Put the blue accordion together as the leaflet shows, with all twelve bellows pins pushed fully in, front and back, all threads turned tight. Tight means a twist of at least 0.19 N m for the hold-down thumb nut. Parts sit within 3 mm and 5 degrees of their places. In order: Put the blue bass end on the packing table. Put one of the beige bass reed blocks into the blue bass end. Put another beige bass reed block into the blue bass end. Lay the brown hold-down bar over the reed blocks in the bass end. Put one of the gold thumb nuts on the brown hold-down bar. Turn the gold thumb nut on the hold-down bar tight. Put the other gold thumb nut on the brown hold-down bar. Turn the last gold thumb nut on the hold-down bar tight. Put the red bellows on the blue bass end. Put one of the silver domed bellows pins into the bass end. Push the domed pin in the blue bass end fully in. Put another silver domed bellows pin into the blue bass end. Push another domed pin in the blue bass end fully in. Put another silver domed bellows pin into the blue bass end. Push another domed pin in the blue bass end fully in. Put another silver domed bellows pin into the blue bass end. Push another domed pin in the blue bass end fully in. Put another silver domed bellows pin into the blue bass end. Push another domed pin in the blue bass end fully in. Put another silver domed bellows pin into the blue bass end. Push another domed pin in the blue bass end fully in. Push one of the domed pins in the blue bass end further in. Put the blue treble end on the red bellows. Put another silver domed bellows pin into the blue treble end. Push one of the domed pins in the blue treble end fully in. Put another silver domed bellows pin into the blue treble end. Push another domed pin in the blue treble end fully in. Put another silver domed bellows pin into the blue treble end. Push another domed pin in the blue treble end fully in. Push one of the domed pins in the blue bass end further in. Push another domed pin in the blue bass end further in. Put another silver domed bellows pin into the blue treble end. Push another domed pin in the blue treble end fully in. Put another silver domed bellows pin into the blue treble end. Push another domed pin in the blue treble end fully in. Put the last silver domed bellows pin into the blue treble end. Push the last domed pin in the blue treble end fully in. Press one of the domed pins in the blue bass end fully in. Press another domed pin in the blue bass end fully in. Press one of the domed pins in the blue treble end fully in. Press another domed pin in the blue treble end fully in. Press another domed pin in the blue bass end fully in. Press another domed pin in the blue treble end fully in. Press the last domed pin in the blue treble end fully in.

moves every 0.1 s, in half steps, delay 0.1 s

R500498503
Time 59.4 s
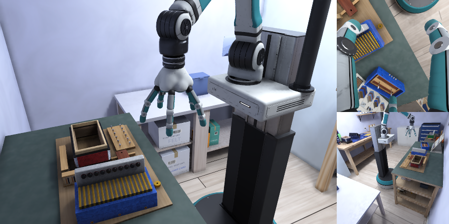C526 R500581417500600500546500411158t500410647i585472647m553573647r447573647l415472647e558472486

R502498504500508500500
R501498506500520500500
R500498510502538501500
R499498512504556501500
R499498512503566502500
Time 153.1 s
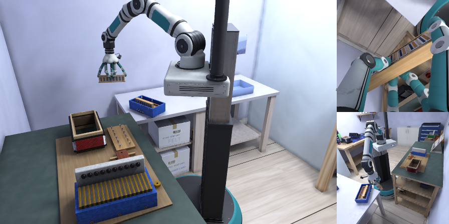C526 R406632666500599487504487401018t500482646i589471645m510513645r490513646l411471645e469516615

R601544582501540498500
R604548574500540500500
R608550569498542499500
R610552563498542499500t500518489m503489496r498487495
R613554556498542499500
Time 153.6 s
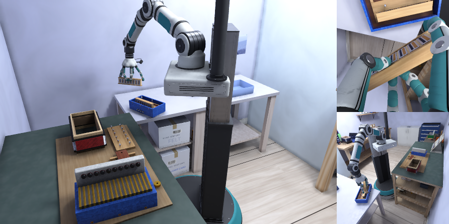C526 R434646687496599486466485407018t500482646i589471645m510513645r490513646l411471645e481523628

R613556548500542497500
R603560539500538497500
R585566526498532499500
R551570512500520500500
R522570501
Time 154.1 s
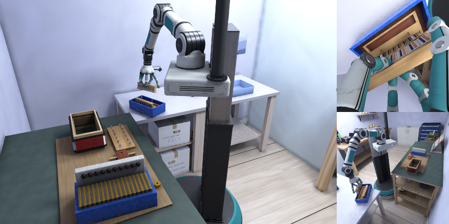C526 R458661697492599486438484423018t500482646i589471645m510513645r490513646l411471645e491530637

R505566496
R501560498m504489497
R501546498
R502528497
R502510497
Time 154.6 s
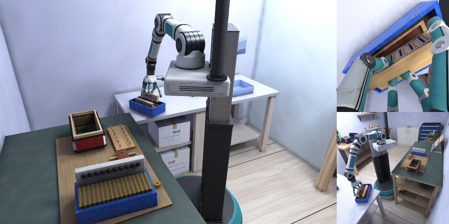C526 R460679698492599486436484425018t500482646i589471645m511514646r490513646l411471645e491544640

R502502497
hold
R501496498500502500500
hold
hold
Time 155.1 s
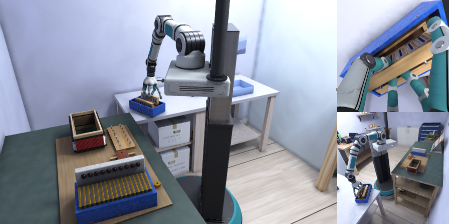C526 R461681697492599486435484425018t500482646i589471645m511514646r490513646l411471645e491545640

hold
Rm502489495r497487495
R501496496
hold
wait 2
R501500498
